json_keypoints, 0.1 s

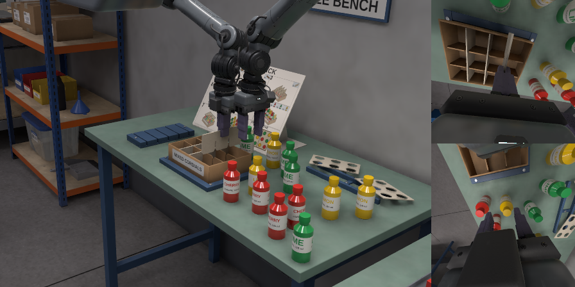R 344 -165 183, 0 0 -100, 100 0 0, 47. L 363 -20 137, 0 0 -100, 3 -100 0, 2. Base. Camera -601 -1205 704, 58 73 -37, 79 -61 3
{"right": {"points": [344.0, -165.2, 302.6, 311.0, -164.6, 182.5, 377.9, -164.8, 182.7]}, "left": {"points": [363.4, -20.4, 256.8, 363.6, -31.2, 136.8, 362.9, -9.5, 136.9]}, "base": [0.0, 0.0, 0.000]}

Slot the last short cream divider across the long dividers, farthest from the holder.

{"right": {"points": [344.2, -165.0, 302.5, 311.2, -164.2, 182.4, 378.1, -164.4, 182.6]}, "left": {"points": [364.0, -27.2, 256.7, 365.1, -37.7, 136.8, 364.9, -17.7, 136.7]}, "base": [0.0, 0.2, 0.000]}
